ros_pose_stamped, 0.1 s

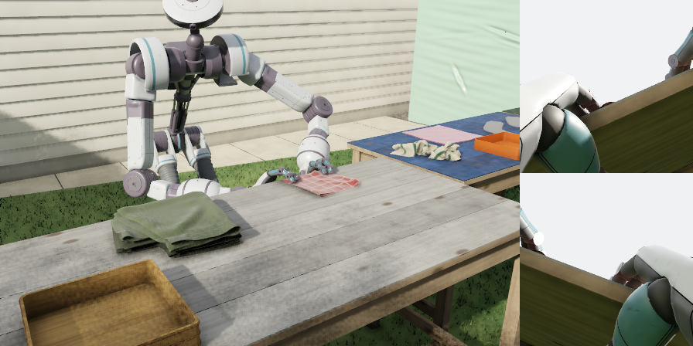R 730 87 769, 93 33 -13, 12 4 99, 75, tips 21 10 153, 30 105 154, 6 106 155. L 725 241 768, 96 -25 -14, -14 4 -99, 75, tips 21 -10 153, 30 -105 155, 6 -106 155. Base. Camera 2004 -803 1383, -81 48 -33, 52 86 -2
right_pose: {position: {x: 0.7297, y: 0.0873, z: 0.7695}, orientation: {x: 0.432, y: 0.615, z: 0.539, w: 0.380}}
right_gripper: {position: 0.0749}
right_thumb: {thumb_x: 0.0211, thumb_y: 0.0101, thumb_z: 0.1531}
right_index: {index_x: 0.0298, index_y: 0.1053, index_z: 0.1544}
right_middle: {middle_x: 0.0056, middle_y: 0.1055, middle_z: 0.1545}
left_pose: {position: {x: 0.7254, y: 0.2411, z: 0.7680}, orientation: {x: -0.459, y: 0.601, z: -0.517, w: 0.401}}
left_gripper: {position: 0.0747}
left_thumb: {thumb_x: 0.0212, thumb_y: -0.0103, thumb_z: 0.1535}
left_index: {index_x: 0.0298, index_y: -0.1054, index_z: 0.1547}
left_middle: {middle_x: 0.0056, middle_y: -0.1055, middle_z: 0.1546}
base: {forward: 0.0000, left: 0.0000, turn_left: 0.000}

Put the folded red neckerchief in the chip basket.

right_pose: {position: {x: 0.7296, y: 0.0880, z: 0.7672}, orientation: {x: 0.432, y: 0.615, z: 0.539, w: 0.380}}
right_gripper: {position: 0.0754}
right_thumb: {thumb_x: 0.0212, thumb_y: 0.0098, thumb_z: 0.1531}
right_index: {index_x: 0.0298, index_y: 0.1054, index_z: 0.1544}
right_middle: {middle_x: 0.0057, middle_y: 0.1063, middle_z: 0.1546}
left_pose: {position: {x: 0.7246, y: 0.2401, z: 0.7675}, orientation: {x: -0.459, y: 0.601, z: -0.517, w: 0.400}}
left_thumb: {thumb_x: 0.0211, thumb_y: -0.0104, thumb_z: 0.1535}
left_index: {index_x: 0.0297, index_y: -0.1058, index_z: 0.1545}
left_middle: {middle_x: 0.0055, middle_y: -0.1062, middle_z: 0.1552}
